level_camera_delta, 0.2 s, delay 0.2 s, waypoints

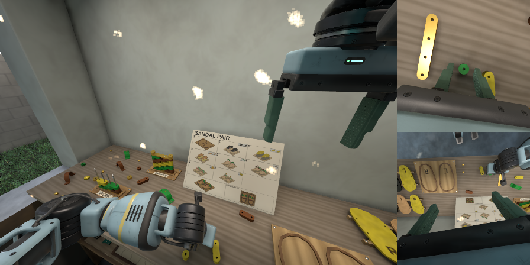R 178 98 192, 0 100 0, -99 0 16, 110. L 5 520 266, 12 93 36, 94 1 -35, 40. Base. Camera 549, 0 43 90, 100 0 0

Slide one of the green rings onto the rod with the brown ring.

R499499500500500500500 L502510504500500500500 B500500500
